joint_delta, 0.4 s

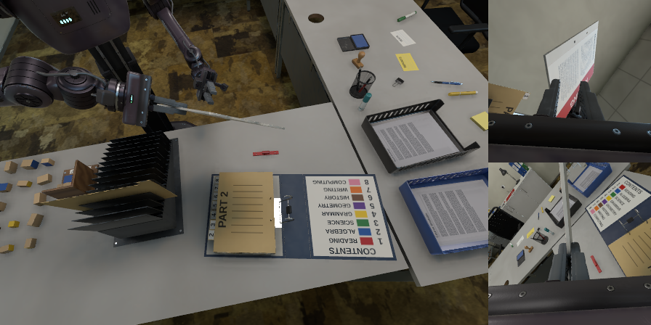R joints 83 34 -83 101 -29 -6 126, 577 108 1187, 42 80 -43, 56 -60 -57, 4. L joints -39 8 6 113 -10 37 -52, 434 233 1024, 93 -20 33, -17 56 81, 26. Torso joints 819. Base. Camera 982 62 1616, -41 20 -89, 52 85 -5

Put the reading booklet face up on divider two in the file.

R409385483399600398565496 L500500500500500501500500 B500500500
